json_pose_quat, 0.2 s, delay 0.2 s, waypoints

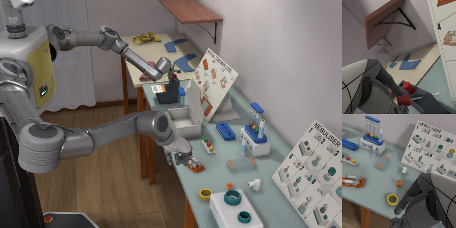R 641 -248 201, -18 22 -96, 97 22 -13, 1, tips 16 38 134, 17 63 136, 7 47 81, -11 44 72. L 594 756 103, 0 41 -91, -15 -90 -41, 4, tips 16 -36 134, 18 -65 135, 7 -47 73, -11 -44 65. Base. Camera 658 -1283 965, -3 88 -48, 100 3 0
{"right": {"position": [0.641, -0.248, 0.201], "rotation": [0.140, -0.624, -0.768, -0.028], "gripper": 0.001, "thumb": [0.016, 0.038, 0.134], "index": [0.017, 0.063, 0.136], "middle": [0.007, 0.047, 0.081], "ring": [-0.011, 0.044, 0.072]}, "left": {"position": [0.594, 0.756, 0.103], "rotation": [0.211, -0.975, 0.074, 0.016], "gripper": 0.004, "thumb": [0.016, -0.036, 0.134], "index": [0.018, -0.065, 0.135], "middle": [0.007, -0.047, 0.073], "ring": [-0.011, -0.044, 0.065]}, "base": [0.000, 0.000, 0.000]}

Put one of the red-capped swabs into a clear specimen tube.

{"right": {"position": [0.641, -0.249, 0.202], "rotation": [0.139, -0.625, -0.768, -0.030], "gripper": 0.000, "index": [0.017, 0.063, 0.135], "ring": [-0.011, 0.043, 0.072]}, "left": {"position": [0.597, 0.756, 0.108], "rotation": [0.202, -0.973, 0.086, 0.072], "gripper": 0.000, "thumb": [0.018, -0.058, 0.125], "index": [0.020, -0.045, 0.128], "middle": [0.007, -0.047, 0.069], "ring": [-0.011, -0.045, 0.061]}}
